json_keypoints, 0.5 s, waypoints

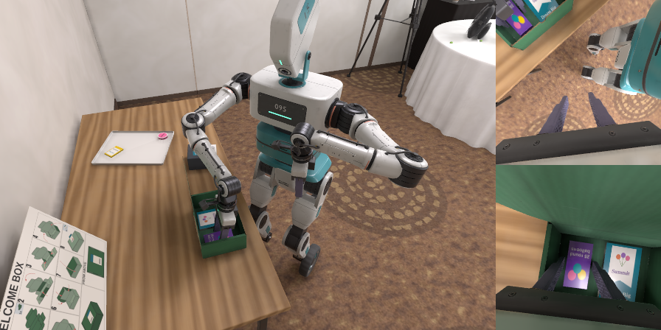R 525 -24 21, 16 -13 -98, -63 -78 0, 68. L 285 175 201, -17 0 -98, -93 -34 16, 50. Base. Camera 1016 448 953, -63 -43 -65, -56 83 0
{"right": {"points": [505.5, -8.7, 138.5, 552.7, 10.2, 21.2, 497.3, -58.3, 20.9]}, "left": {"points": [306.1, 174.6, 319.4, 252.7, 162.7, 206.9, 317.6, 186.7, 195.5]}, "base": [0.0, 0.0, 0.000]}

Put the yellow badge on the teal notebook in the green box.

{"right": {"points": [502.4, -12.3, 210.8, 550.7, 7.4, 93.3, 492.7, -64.3, 93.6]}, "base": [-0.2, 0.0, 0.000]}
